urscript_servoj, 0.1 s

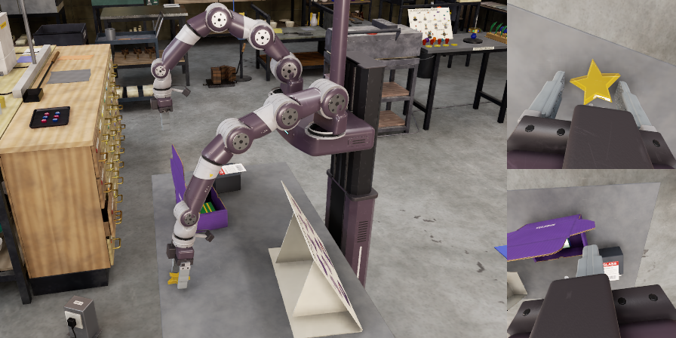R joints 7 38 16 82 0 44 -11, 520 -243 319, 0 0 -100, 6 -100 0, 0. L joints 9 96 -1 55 0 19 -5, 571 273 18, 17 3 -98, 7 -100 -2, 75. Torso joints 900. Base. Camera 693 1549 1026, -25 -86 -45, -96 28 -1
servoj([0.1201, 0.6649, 0.2786, 1.4269, 0.0039, 0.7680, -0.1879]) # right
rq_move(255) # right
servoj([0.1643, 1.6738, -0.0114, 0.9666, -0.0012, 0.3325, -0.0951]) # left
rq_move(51) # left
set_torso([0.900])
set_base([0.000, 0.000, 0.0000])

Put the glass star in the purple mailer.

servoj([0.1634, 1.6753, -0.0120, 0.9646, -0.0015, 0.3334, -0.0938]) # left
rq_move(104) # left
set_base([0.000, 0.000, 0.0001])
